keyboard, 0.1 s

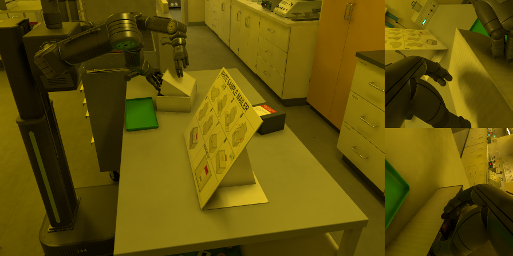R -164 538 1362, 51 86 1, 3 -3 100, 44, tips 11 11 104, 19 68 105, 5 67 105, -8 33 55, -18 33 50. L -63 476 1379, 15 99 -3, 1 3 100, 63, tips 13 -1 105, 20 -77 106, 5 -77 105, -8 -34 55, -18 -33 50. Base. Camera 621, -1 49 87, 100 2 0

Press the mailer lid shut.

R> x1 middle 0 1 0 L> a3
